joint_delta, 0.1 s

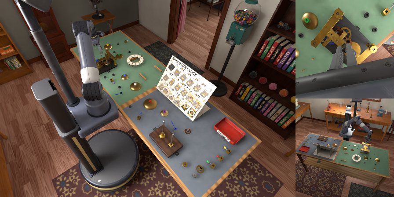R joints -65 51 57 -13 74 99, 346 496 200, 19 -12 -97, -51 -86 1, 11. Torso joints 577. Base. Camera -109 -792 1099, 38 52 -77, 80 -60 -1

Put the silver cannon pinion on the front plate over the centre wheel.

R490527465502507507497
